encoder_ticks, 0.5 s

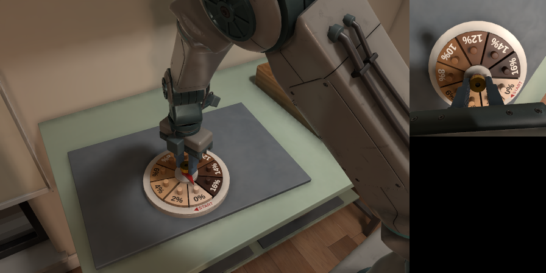R joints -31 41 -30 111 33 37 52, 535 60 71, 0 0 -100, -95 -30 0, 27. Torso joints 581. Base. Camera 110 333 639, 58 -44 -69, -59 -81 3
1700,2517,1706,3306,2425,2470,2639,27,581,0,0,2048

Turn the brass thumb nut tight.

1651,2538,1643,3306,2488,2493,2865,0,581,0,0,2048
